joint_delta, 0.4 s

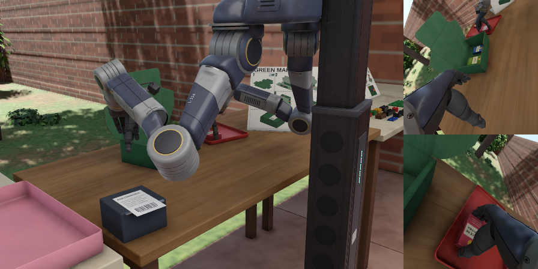R joints 69 20 -76 103 1 -76 32, 483 -262 800, 0 1 -100, 94 -34 -1, 84, tips 15 -3 124, 21 96 126, 4 95 125, -13 95 121, -27 96 106. L joints 83 52 -74 110 80 -85 -36, 401 259 923, -1 0 -100, -57 82 0, 96, tips 16 12 123, 21 -105 124, 4 -106 125, -12 -106 122, -28 -104 102. Torso joints 565. Base. Camera -385 1028 1255, 55 -79 -28, -82 -57 -3

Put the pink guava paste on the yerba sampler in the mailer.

R499500500500500500500483t500510501i500497501m500499500r501496500l500496502 Lt500500500i500500500m500500500r500500500l500500500 B500500500
